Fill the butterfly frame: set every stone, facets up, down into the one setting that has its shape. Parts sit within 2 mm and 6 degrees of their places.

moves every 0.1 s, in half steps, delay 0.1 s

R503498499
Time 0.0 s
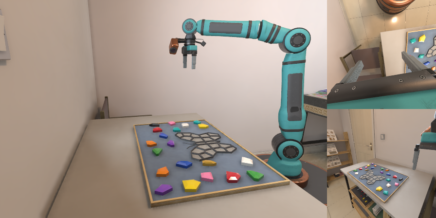C516 R537518553500600500530500405110

E490508
E466529
E431559
E398588
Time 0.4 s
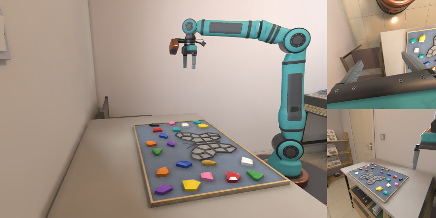C516 R537518553500600500530500405110

E375607
E370612
E382601
E411576
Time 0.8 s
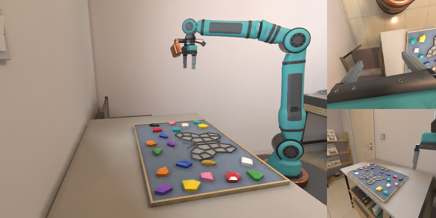C516 R537518553500600500530500405110

hold
hold
hold
hold
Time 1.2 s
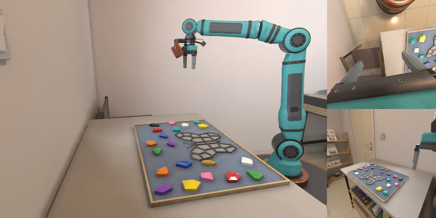C516 R537518553500600500530500405110

hold
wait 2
R503500478500504500460
R503504451500508500460
R502512404500516500460
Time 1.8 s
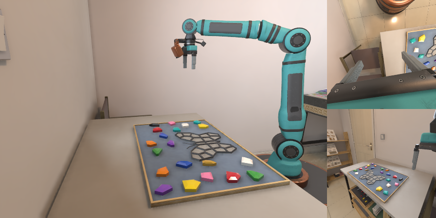C516 R537519552500600500529500404110

R504518366500522500500
R504524339499526502500
R504526331500526502464
R504528330500528502500
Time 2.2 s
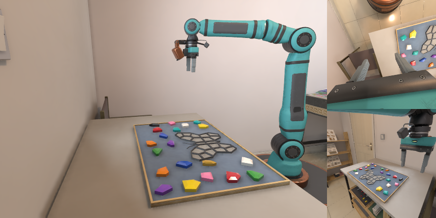C516 R537522530500600500517500401070

R503526329498528500500
R505528328498528500500
R503526328498528500500
R503526328498528500500
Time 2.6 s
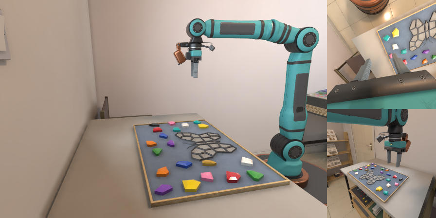C516 R537527502500600501501501400060

R504526328498528500500
R503528330498528500500
R504528329498528500500
R503528330498528500500
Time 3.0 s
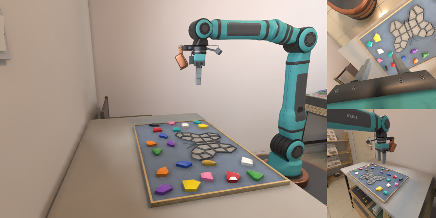C516 R537532473500600501484501401060

R502528329498528500500
R503526329498528500500
R502528328498528501500
R502528330498528501500
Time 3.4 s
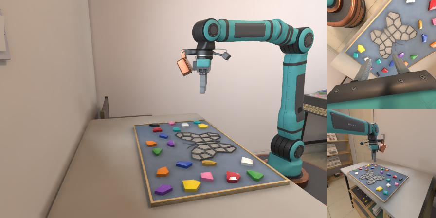C516 R537537444500600501469501405060

R501526334498528501500
R502522364498524501500
R502514401497516499500
R502508445499510498500
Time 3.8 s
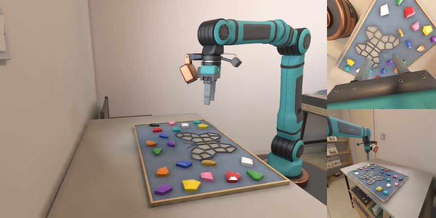C516 R538541418500600501455500411060

hold
hold
R501496502498500501500
hold
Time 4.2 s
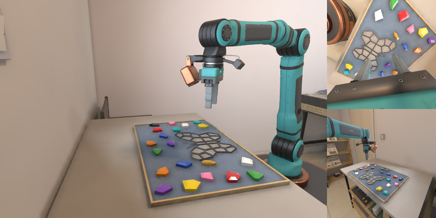C516 R538542413500600501452501412060

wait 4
R502496504
R503496505
hold
R502496504
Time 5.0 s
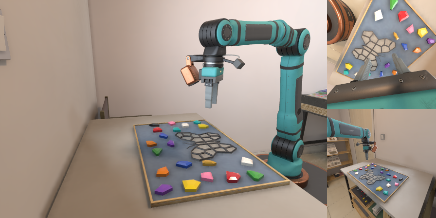C516 R538542413500600500452500412060

hold
hold
R509508491500490500495
R519522476500476500500
R536546449500454500500
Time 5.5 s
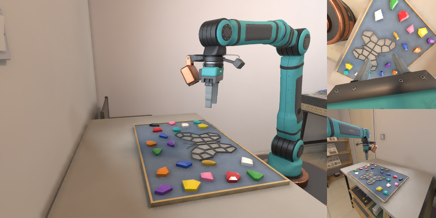C516 R538542413500600500453500412055

R548564425500436500500
R559576411500424500500
R562580407500418500500
R563582406498418500500
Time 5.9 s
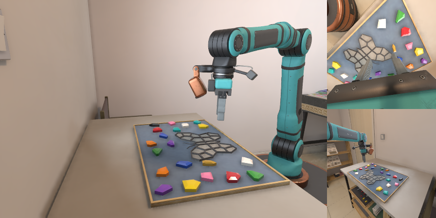C516 R545552403500600500483500401055

R561582407498418500500
R561584406498418500500
R560580410498420500500
R551570426498434499500
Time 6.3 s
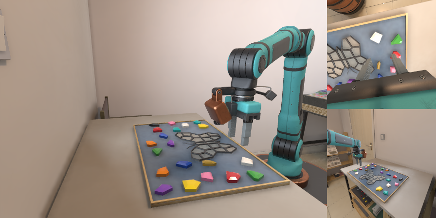C516 R555566386500600500531501405055

R539556445498452499500
R520540470498472499500
R511526488
R503514500
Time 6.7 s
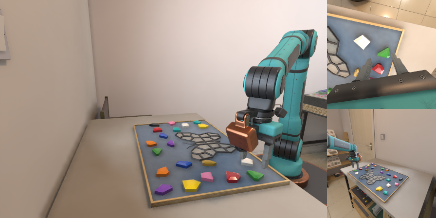C516 R562577376500600500560500420055

R502504501
hold
hold
R500516500500502500500
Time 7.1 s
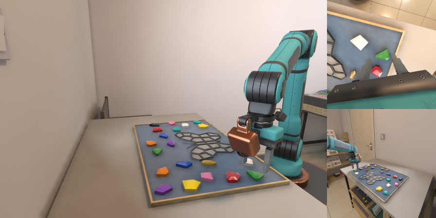C516 R562579375500600500561500421055

R500534500
R500540500
R500530500
hold
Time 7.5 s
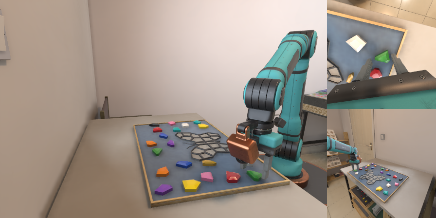C516 R562584375500600500561500420055

R502500501500500500460
R502496501500500500460
R500496503500500500460
R500496503499500502490
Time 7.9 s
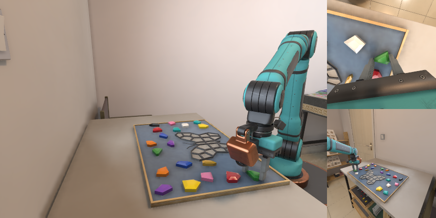C516 R562585375500600500561500420042

R500492503499500502490
R502474501500500500490
R502456504500502500500
R500444520500514500500
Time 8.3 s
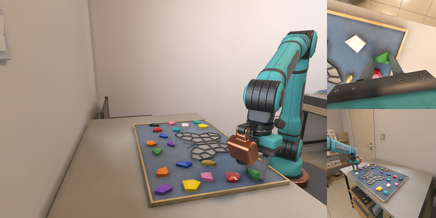C516 R562584375500600500561500420042

R496446545500530500500
R491460583500556500500
R487478618500580500500
R484492642500596500500
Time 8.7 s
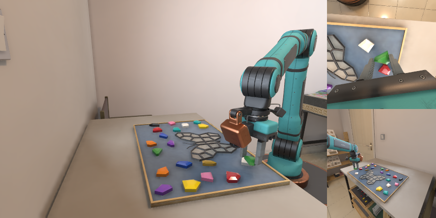C516 R561576383500600500543500410042

R483496650502604501500
R483498650502604500500
R484498649502606500500
R483498650502604500500
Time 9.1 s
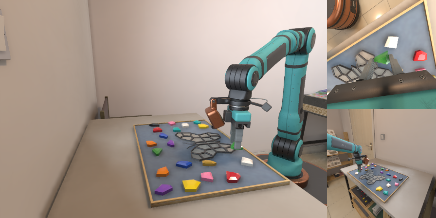C516 R558575407500600500485500401042

R484496652502606501500
R483498651503604501500
R485498646501602502500
R489506621501584502500
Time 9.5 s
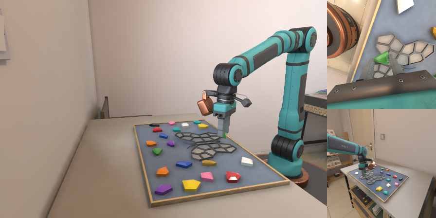C516 R555575432500600500431500428042

R491514588503562500500
R495522550503534499500
R496524523
R501518507500504500500
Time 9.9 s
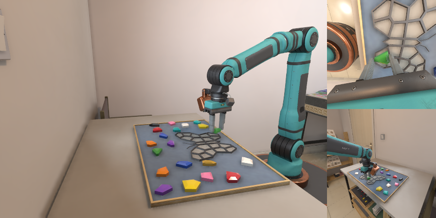C516 R554578446500600500410500456042

hold
hold
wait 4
R501498498
hold
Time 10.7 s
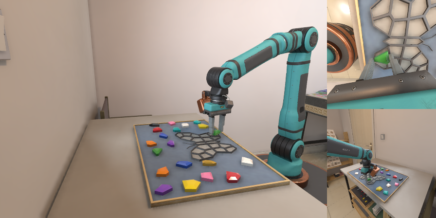C516 R554580447500600500410500457042

hold
hold
hold
R502510501
R502522501
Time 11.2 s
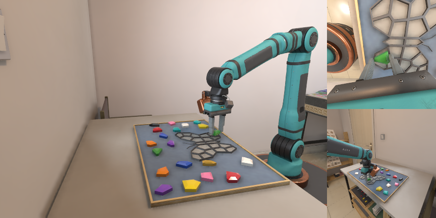C516 R553580446500600500410500457042

R500526500
R500520500
R500510500
R502506501500500500510
